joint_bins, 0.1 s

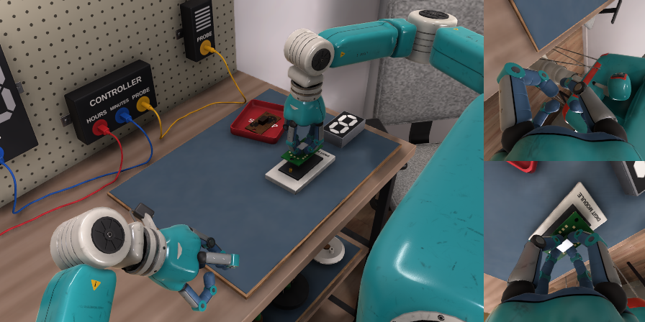R joints 69 56 -55 112 -94 98 74, 431 -212 73, 0 1 -100, -100 9 0, 9, tips 0 -11 123, 16 0 123, 0 12 123, -15 0 123. L joints 48 61 -31 118 -60 81 -9, 340 160 137, -32 -67 -67, 44 -73 52, 6, tips 0 0 123, 20 0 91, 0 -19 91, -20 0 91. Torso joints 356. Base. Camera 44 481 696, 48 -60 -64, -80 -60 -3

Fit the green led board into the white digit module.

127 128 128 128 127 127 128 0 128 128 128 128 128 128 128 128 128 128 128 127 128 128 128 128 128 128 128 12 128 128 128 128 128 128 128 128 128 128 128 128 128 128 128 128
